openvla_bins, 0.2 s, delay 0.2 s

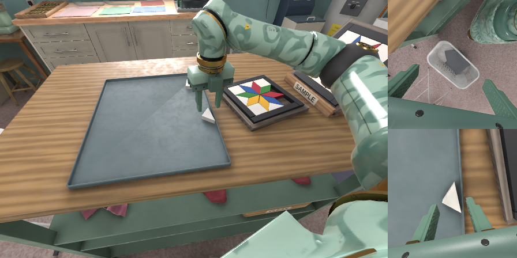R 44 -72 493, 2 66 75, 96 -22 18, 47. L -378 186 140, 0 66 75, 68 55 -49, 110. Base. Head -28 48. Camera 1310, 0 -67 -74

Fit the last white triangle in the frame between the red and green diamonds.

128 128 128 128 128 128 110 128 128 128 128 128 128 255 128 128 128 128 128
